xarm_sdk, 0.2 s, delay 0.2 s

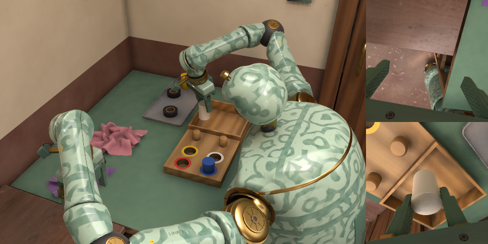R 472 -283 135, -10 -21 -97, 87 -48 1, 40. L 502 317 224, 0 0 -100, 0 -100 0, 110. Base. Camera -40 808 955, 39 -70 -59, -88 -47 -3
right.set_servo_cartesian([472.2, -283.0, 135.4, 179.2, 13.7, 60.9])
right.set_gripper_position(306)
left.set_servo_cartesian([502.2, 316.5, 224.2, -180.0, 0.1, 0.0])
left.set_gripper_position(850)
base.move(0.0, 0.0, 0.0)

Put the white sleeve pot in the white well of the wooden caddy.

right.set_servo_cartesian([411.6, -202.1, 133.9, 179.6, 13.6, 60.3])
right.set_gripper_position(229)
left.set_servo_cartesian([502.0, 316.9, 224.2, -180.0, 0.0, 0.1])
